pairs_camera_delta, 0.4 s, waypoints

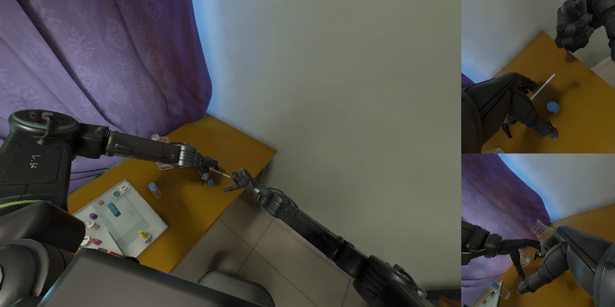R -13 90 621, -100 0 9, 5 -79 62, 29, tips 13 -12 102, 14 28 52, 4 31 57, -8 27 50, -20 33 46. L -88 92 686, -6 72 69, -56 55 -62, 81, tips 13 10 103, 18 -89 104, 3 -90 105, -11 -90 102, -24 -87 86. Base. Head 14 49. Camera 1397, 0 -66 -75

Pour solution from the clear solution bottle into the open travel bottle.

R: position x=+0 y=+0 z=+0 rotation rx=+0.3 ry=-0.1 rz=-0.1 grip=+5 thumb thumb_x=+0 thumb_y=+0 thumb_z=+0 index index_x=+0 index_y=+5 index_z=-5 middle middle_x=+0 middle_y=+4 middle_z=-7 ring ring_x=+0 ring_y=+3 ring_z=-4 little little_x=+3 little_y=+2 little_z=-1 | L: position x=-33 y=+20 z=-31 rotation rx=-2.8 ry=+1.4 rz=-11.4 thumb thumb_x=+0 thumb_y=+0 thumb_z=+0 index index_x=+0 index_y=+0 index_z=+0 middle middle_x=+0 middle_y=+0 middle_z=+0 ring ring_x=+0 ring_y=+0 ring_z=+0 little little_x=+0 little_y=+0 little_z=+0 | base forward=+0 left=+0 turn_left=+0.0 | head pan=-0.2 tilt=+0.0
